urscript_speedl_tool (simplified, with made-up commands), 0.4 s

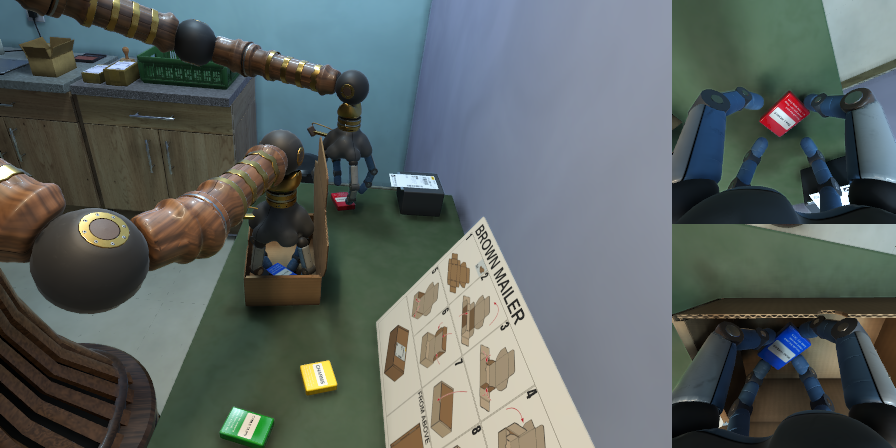R -78 632 751, 0 100 0, 64 0 77, 41, tips 0 -30 179, 42 0 178, 0 30 178, -44 0 178. L 59 607 1089, 0 100 0, -28 0 96, 83, tips 0 51 179, 52 0 179, 0 -51 179, -52 0 179. Base. Camera 1453, 4 55 83, 100 -6 0

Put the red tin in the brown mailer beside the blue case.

right: speedl(in_tool([0.000, 0.000, 0.000, 0.00, 0.00, 0.00]), a=5)
right: rq_move(221)
right: set_thumb([0.000, 0.000, 0.000])
right: set_index([0.000, 0.000, 0.000])
right: set_middle([0.000, 0.000, 0.000])
right: set_ring([0.000, -0.005, 0.001])
left: speedl(in_tool([-0.001, -0.001, 0.064, -0.01, 0.00, 0.02]), a=5)
left: rq_move(147)
left: set_thumb([0.000, 0.000, 0.000])
left: set_index([0.000, 0.000, 0.000])
left: set_middle([0.000, 0.000, 0.000])
left: set_ring([0.000, 0.000, 0.000])
set_base([0.000, 0.000, 0.000])
